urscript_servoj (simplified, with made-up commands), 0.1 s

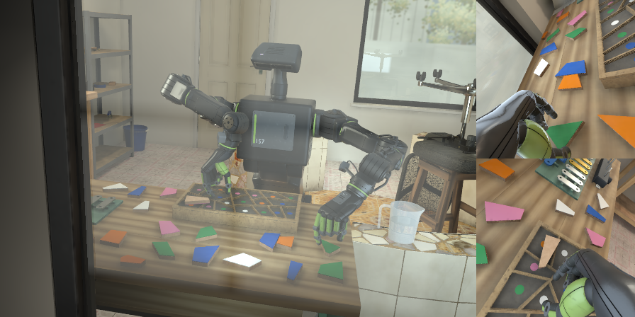R joints 116 19 -115 91 -75 89 -21, 492 -88 70, 8 34 -94, -2 -94 -34, 22, tips 15 21 125, 15 72 126, 7 43 74, -10 41 66, -22 39 59. L joints 84 41 -76 58 104 -66 -40, 631 261 34, 0 -1 -100, -62 79 0, 32, tips 15 -14 124, 15 -79 125, 6 -43 74, -10 -40 66, -22 -39 60. Torso joints 320. Base. Camera 1759 273 559, -93 -23 -28, -25 97 5
right: servoj([2.0248, 0.3282, -1.9992, 1.5935, -1.3142, 1.5618, -0.3743])
right: rq_move(197)
right: set_thumb([0.015, 0.021, 0.125])
right: set_index([0.015, 0.072, 0.126])
right: set_middle([0.007, 0.043, 0.074])
right: set_ring([-0.010, 0.041, 0.066])
right: set_little([-0.022, 0.039, 0.059])
left: servoj([1.4604, 0.7222, -1.3319, 1.0184, 1.8156, -1.1496, -0.6972])
left: rq_move(170)
left: set_thumb([0.015, -0.014, 0.124])
left: set_index([0.015, -0.079, 0.125])
left: set_middle([0.006, -0.043, 0.074])
left: set_ring([-0.010, -0.040, 0.066])
left: set_little([-0.022, -0.039, 0.060])
set_torso([0.320])
set_base([0.000, 0.000, 0.0000])

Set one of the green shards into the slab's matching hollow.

right: rq_move(198)
right: set_ring([-0.010, 0.041, 0.065])
right: set_little([-0.021, 0.040, 0.059])
left: servoj([1.4592, 0.7220, -1.3319, 1.0180, 1.8153, -1.1489, -0.6973])
left: rq_move(169)
left: set_thumb([0.015, -0.016, 0.124])
left: set_middle([0.006, -0.043, 0.075])
left: set_little([-0.021, -0.039, 0.060])
set_base([0.000, 0.000, 0.0002])
